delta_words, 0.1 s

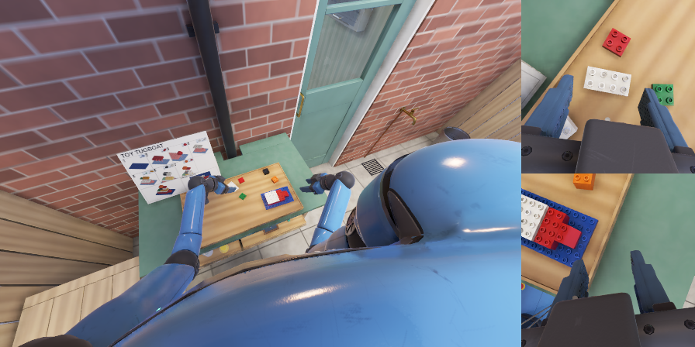R 231 775 428, -45 82 36, 62 0 78, 50. L -175 817 454, 41 80 44, 73 0 -68, 76. Base. Camera 897, 0 84 54, 100 0 0

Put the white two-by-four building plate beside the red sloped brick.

R right 0 tipaway 0 L right 3 away 3 cw 1 B500500500
